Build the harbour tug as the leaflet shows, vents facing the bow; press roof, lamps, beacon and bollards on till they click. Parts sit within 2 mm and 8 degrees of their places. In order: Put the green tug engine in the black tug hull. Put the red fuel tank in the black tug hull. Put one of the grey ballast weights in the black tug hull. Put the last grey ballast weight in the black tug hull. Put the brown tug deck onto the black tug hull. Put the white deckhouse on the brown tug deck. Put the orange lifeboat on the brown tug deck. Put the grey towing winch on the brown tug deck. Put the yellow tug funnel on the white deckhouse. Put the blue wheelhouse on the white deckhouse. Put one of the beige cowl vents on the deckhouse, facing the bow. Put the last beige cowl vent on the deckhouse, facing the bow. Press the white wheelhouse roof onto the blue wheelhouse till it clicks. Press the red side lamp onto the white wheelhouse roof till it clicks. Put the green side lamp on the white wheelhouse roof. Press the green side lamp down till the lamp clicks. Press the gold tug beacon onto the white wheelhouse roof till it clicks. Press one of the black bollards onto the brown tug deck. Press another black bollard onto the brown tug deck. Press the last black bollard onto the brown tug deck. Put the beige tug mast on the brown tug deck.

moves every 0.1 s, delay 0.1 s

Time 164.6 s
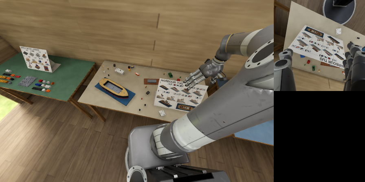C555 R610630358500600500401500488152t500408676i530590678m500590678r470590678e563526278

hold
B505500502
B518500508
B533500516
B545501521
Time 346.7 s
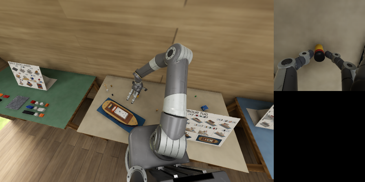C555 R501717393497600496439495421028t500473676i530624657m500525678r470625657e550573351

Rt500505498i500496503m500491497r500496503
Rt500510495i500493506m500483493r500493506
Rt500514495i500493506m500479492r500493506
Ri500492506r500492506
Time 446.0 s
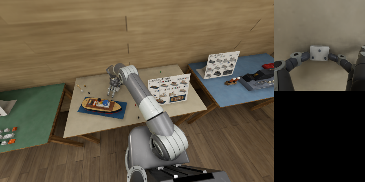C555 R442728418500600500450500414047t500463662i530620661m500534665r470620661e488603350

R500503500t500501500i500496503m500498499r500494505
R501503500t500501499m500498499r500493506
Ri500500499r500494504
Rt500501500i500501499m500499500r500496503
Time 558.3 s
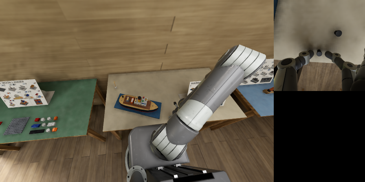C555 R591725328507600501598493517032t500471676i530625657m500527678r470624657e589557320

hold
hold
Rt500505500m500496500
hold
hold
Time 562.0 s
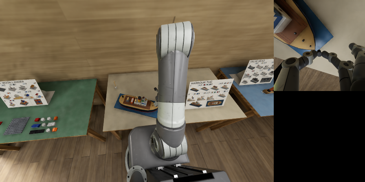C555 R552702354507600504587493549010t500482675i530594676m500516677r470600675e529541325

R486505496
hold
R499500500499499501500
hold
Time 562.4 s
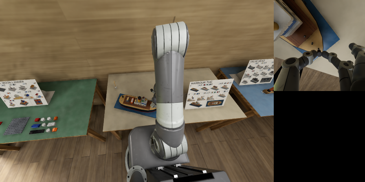C555 R547704353507600503586493550010t500482675i530594676m500516677r470600675e525541324

hold
R500502501
R500504501501500501500
R500505500
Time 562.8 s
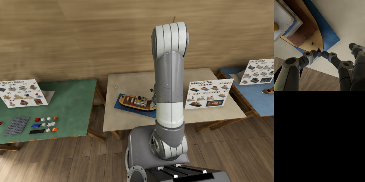C555 R546704353506600503586493551010t500482675i530594676m500516677r470600675e525542325

R501505500
R500505500
R500505500
R500505500
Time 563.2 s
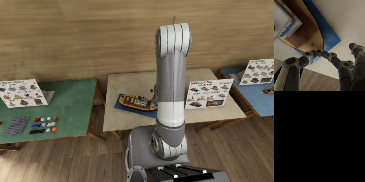C555 R546707353505600504586494551010t500482675i530594676m500516677r470600675e528543327

R500505500
R500504500
R500504500
R500505500
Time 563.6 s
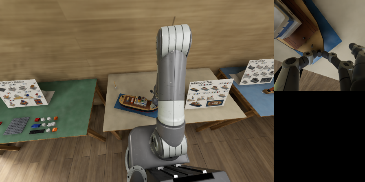C555 R546709353505600504586494550010t500482675i530594676m500516677r470600675e529544329

R500506500
R500506500
hold
R500502501
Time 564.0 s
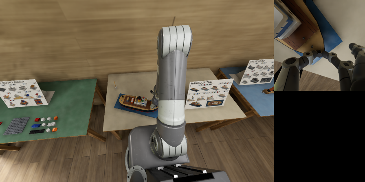C555 R546710353505600504586494550010t500483674i530594676m500516677r470600675e530545330

R501501501
R501500500
R500500500
hold
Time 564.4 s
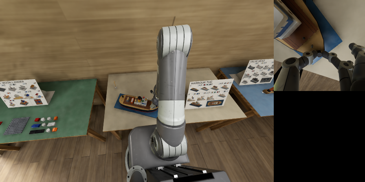C555 R546709353505600504586494550010t500482675i530594676m500516677r470600675e530545330

hold
Rt500509497m500484493r500499500
Rt500506498m500488495
R500499500t500505499m500490497r500498500
R500498500t500504499m500492497r500497501
R500497500t500503500i500502500m500493498
R500497500i500505498m500494498r500502499
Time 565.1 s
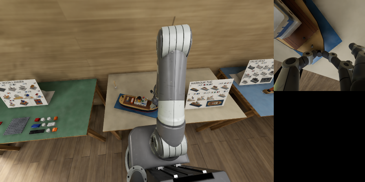C555 R546709353505600504586494550012t500481675i530594676m500517678r470597675e530544329

Rt500503499i500507497m500495498r500505498
R500498500i500508496r500508496
Rt500502499i500508496m500495498r500508496
Ri500507496m500496498r500507496
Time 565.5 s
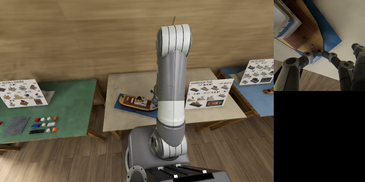C555 R546708353505600504586494550013t500481676i530602673m500517678r470602673e529544328

Rt500502499i500504498m500497498r500504498
Rt500501500i500499501m500499500r500498501
Rt500499500i500496502m500501500r500496502
Rt500498500m500502500
Rt500496500m500503500r500498501
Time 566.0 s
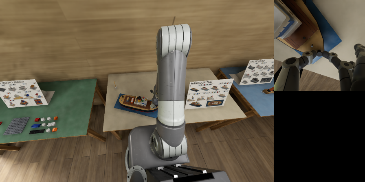C555 R546708353505600504586494550015t500480676i530605671m500518678r470605671e529544328

Rt500495500m500504500
Rt500492500i500511494m500507500r500510494
R500498500i500516490r500515490
R500496500i500517488r500516489
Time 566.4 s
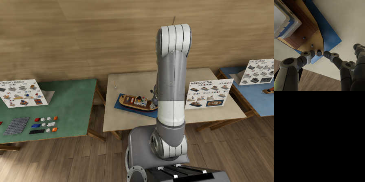C555 R546708353505600504586494550026t500474676i530608669m500524678r470608670e529544328

R500493500i500511491r500512491
R502489499i500507494r500508494
R511484499500498499500i500504496r500505496
R521483498500494499500i500503498
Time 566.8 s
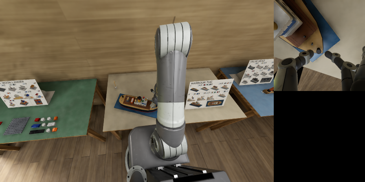C555 R547704353505600504586493551032t500471676i530622659m500526678r470623659e528541325

R533491496500487500500r500501499e520494494
R542501494499481500500e532501502
R545507494499477500500e539505505
R543509494500475500500e541506505
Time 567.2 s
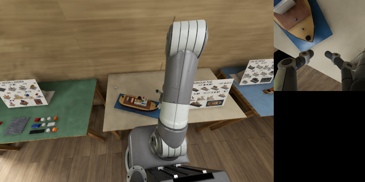C555 R563701351505600505572493569032t500471676i530625657m500526678r470623658e535539322

R541510494500475500500r500502498e541508505
R540511494500475500500e541509502
R540512494500475500500e545510499
R540513494500476500500r500503497e547512496
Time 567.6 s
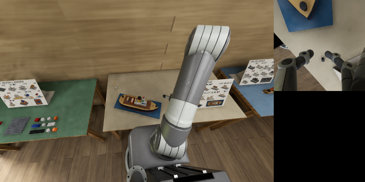C555 R581706349502600506540494591032t500471676i530624658m500526678r470623659e554542324

R540516495500479500500e546515495
R537519495501482499500e542517496
R528519496501489499500e534517498
R519517497500495500500
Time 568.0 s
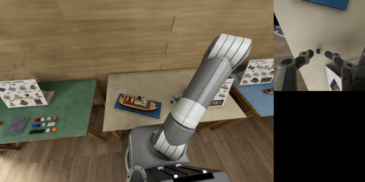C555 R597714346501600506511493599032t500471676i530624658m500526678r470623659e573549323

R509511499
R503504500
hold
hold
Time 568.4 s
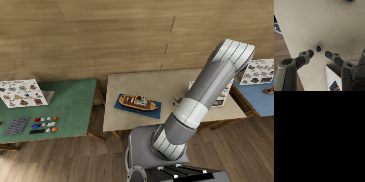C555 R601718346500600506508494599032t500471676i530624658m500526678r470623659e580554323

R499505500
R499509500501501500500
R500510500
R501510499
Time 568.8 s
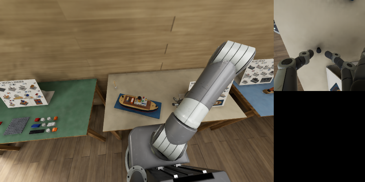C555 R601720346500600507509493599032t500471676i530624658m500526678r470623659e582555323

R500510500
R499508501
R500505500
R500503499
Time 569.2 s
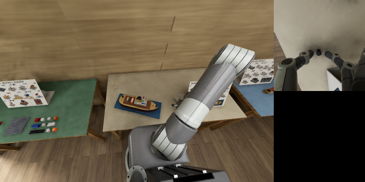C555 R601724346500600507509493599032t500471676i530624658m500526678r470623659e586558324

R500502499
R500501500
hold
hold
Rt500505500m500496500r500502498
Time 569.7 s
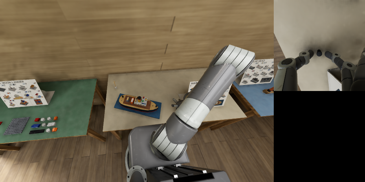C555 R601725346500600507509493599032t500471676i530624658m500526678r470623659e587559324

Rt500506500m500495500
Rt500506500m500495500
Rt500506500m500495500
Rt500506500m500495500
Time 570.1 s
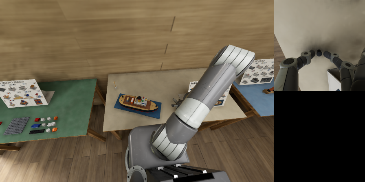C555 R601725346500600507509493599022t500476676i530624658m500522678r470622660e587559324

Rt500506500m500495500
Rt500506500m500495500
R500499500t500502499m500499499
R500497500t500506497i500499501m500491496r500502498
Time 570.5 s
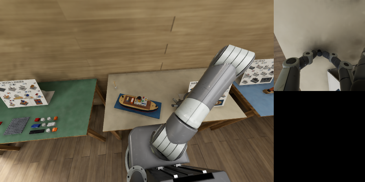C555 R601725346500600507509493599013t500481677i530624658m500518679r470622660e587559324

R500494500t500511495i500495504m500482492r500498502
R500490500t500514494i500491507m500477490r500494505
R500487500i500492507m500478491r500492506
R500485500i500492506r500491506
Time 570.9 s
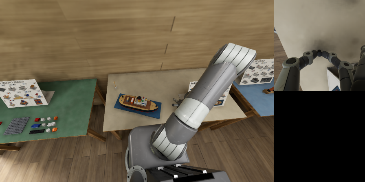C555 R601721346500600507509493599011t500482676i530618663m500517677r470618663e585557324

R499485500i500492506r500493505
R500487500i500492505r500492505
R500490499i500492505r500492505
R500494500
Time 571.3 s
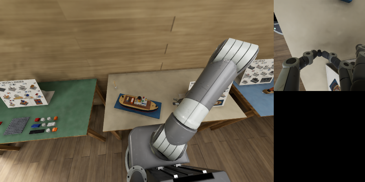C555 R601715346501600507509493599011t500482676i530608670m500517677r470608670e580552322

Ri500493504r500494503
hold
Ri500495502r500496502
R500498500i500497502r500496502
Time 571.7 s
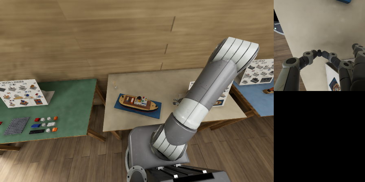C555 R601714346500600507509493599011t500482676i530601674m500517677r470601674e579551321

R497493501i500497501r500496502
R492487502i500496501
R483481504500499499500i500498500r500497501
R472477506i500497501
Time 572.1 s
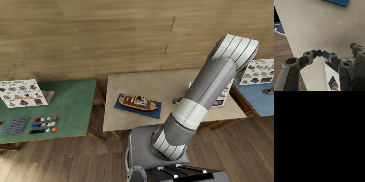C555 R598710347501600507509493599010t500482676i530596676m500517677r470597676e576548320

R460474508500498500500
R451473509499497500500
R446475510499497500500
R443477510500496500500e459482485
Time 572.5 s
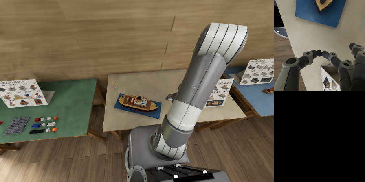C555 R580699350501600507506493600010t500482676i530595676m500517677r470595676e558539318

R443479509500496501500e470484481
R445480509499496501500e472487481
R445481510499495500500e470490483
R444482510500495500500
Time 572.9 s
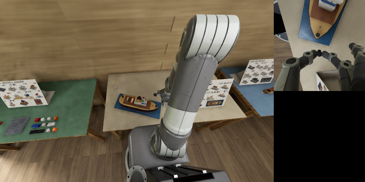C555 R555689354501600507499493600010t500482676i530594676m500517677r470595676e542532310

R443482510500495501500
R442483510499495501500
R442484510499495501500
R440485510500495501500
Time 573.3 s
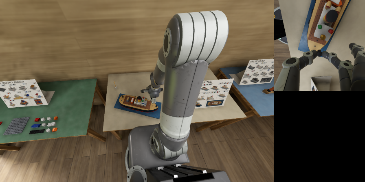C555 R529682359500600507492493599010t500482676i530594676m500517677r470595676e529529303

R440486510500495500500
R440488510500494500500
R440493511500495501500
R439497510500495501500
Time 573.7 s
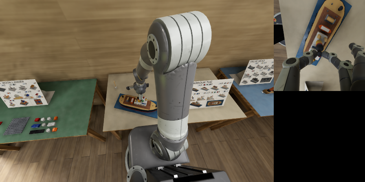C555 R503676363500600507484493598010t500482676i530594676m500517677r470595676e520529300

R439503510500495501500
R440510510500496501500
R445523509500496501500
R452534508500496501500
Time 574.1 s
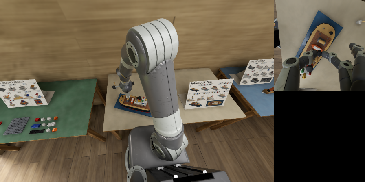C555 R476679368499600506478494597010t500482676i530594676m500517677r470595676e508534305

R464542506
R477547504501498501500
R489542502
R497531501
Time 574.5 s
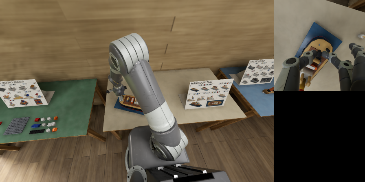C555 R462698370499600506474494596010t500482676i530594676m500517677r470595676e494546316

R501517500
R501506500
hold
hold
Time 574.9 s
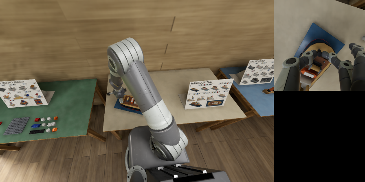C555 R461704370498600506474493596010t500482676i530594676m500517677r470595676e490552321

R501502501
R501504501
R501505501
R501504500
R501504500
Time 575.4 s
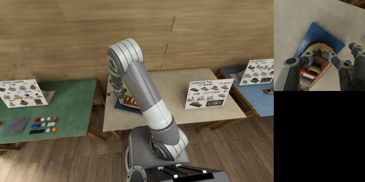C555 R462706370498600506474493596010t500482676i530594676m500516677r470595676e490553322

R500504500
R500505500
R500505500
R501505500
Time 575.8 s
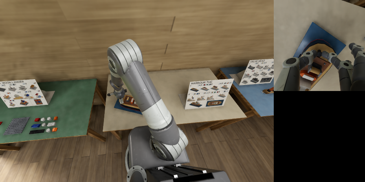C555 R462708370498600507474493596010t500482676i530594676m500517677r470595676e490554323

R501505500
R500505500
R501506500
R501506500
